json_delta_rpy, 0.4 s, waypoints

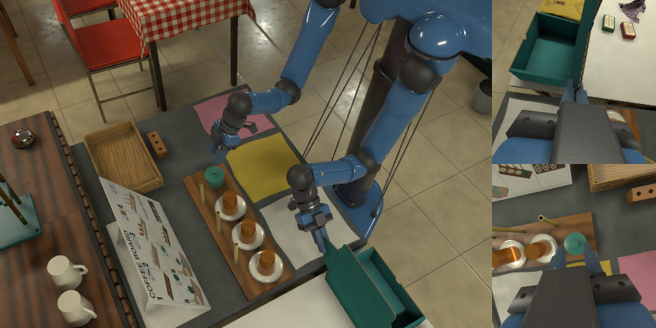R 597 -25 976, 39 -1 -92, 0 -100 2, 36. L 452 411 957, 0 77 -64, 100 0 0, 6. Base. Camera 949 785 2130, -30 -51 -81, -88 47 3

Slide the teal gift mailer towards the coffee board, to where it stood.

{"right": {"position": {"x": 0.1, "y": 0.0, "z": -0.1}}, "left": {"position": {"x": 0.4, "y": 0.1, "z": -0.3}, "grip": 0.32}, "base": {"forward": -0.1, "left": 0.0, "turn_left": 0.0}}
